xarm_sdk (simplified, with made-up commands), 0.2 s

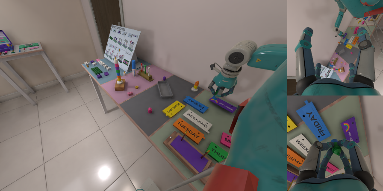R 178 -592 117, -1 -21 -98, -96 -27 7, 17, tips 0 -13 122, 16 0 124, 0 18 123, -13 0 121. L 402 46 558, -41 -87 -28, -88 46 -12, 126, tips 0 73 123, 73 0 123, 0 -73 123, -73 0 123. Base. Head -42 42. Camera 138 -56 455, 55 -50 -67, -67 -74 0
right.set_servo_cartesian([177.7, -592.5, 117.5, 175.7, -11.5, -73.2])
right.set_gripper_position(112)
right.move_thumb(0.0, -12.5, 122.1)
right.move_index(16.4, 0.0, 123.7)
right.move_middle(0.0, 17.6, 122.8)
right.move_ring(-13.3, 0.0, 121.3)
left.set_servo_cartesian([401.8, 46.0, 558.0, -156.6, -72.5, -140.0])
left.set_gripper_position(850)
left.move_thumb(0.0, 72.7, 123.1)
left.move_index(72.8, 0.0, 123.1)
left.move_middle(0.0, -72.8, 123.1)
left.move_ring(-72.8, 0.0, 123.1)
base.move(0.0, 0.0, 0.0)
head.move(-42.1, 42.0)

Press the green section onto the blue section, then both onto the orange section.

right.set_servo_cartesian([205.0, -616.2, 130.8, 175.4, -11.6, -64.3])
right.set_gripper_position(7)
right.move_thumb(0.0, 3.5, 112.6)
right.move_index(-11.4, 0.0, 106.7)
right.move_middle(0.0, -9.0, 107.0)
right.move_ring(7.6, 0.0, 108.4)
left.set_servo_cartesian([401.6, 45.6, 557.9, -156.6, -72.5, -140.0])
base.move(-0.1, 0.0, 0.0)
